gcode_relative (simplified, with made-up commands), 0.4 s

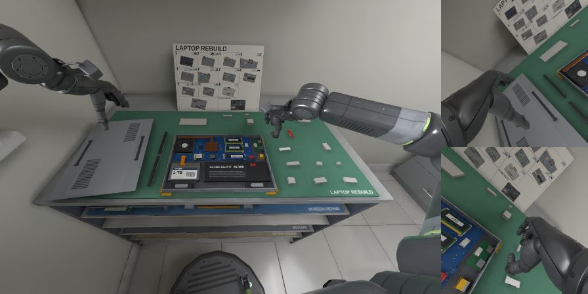R 533 -306 66, 3 0 -100, 100 -8 3, 31, tips 15 15 107, 16 78 107, 6 44 74, -10 41 66, -22 39 60. L 577 224 171, 0 0 -100, -97 26 0, 96, tips 15 12 123, 21 -106 124, 4 -106 125, -13 -107 122, -28 -104 102. Base. Head -11 41. Camera 135 -17 458, 65 -15 -75, -20 -98 2

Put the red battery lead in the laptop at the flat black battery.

T1 G91 G1 X8.4 Y-89.8 Z-5.7 A0.5 B1.4 C1.7 S30.7
T2 G91 G1 X0.0 Y-0.7 Z0.1
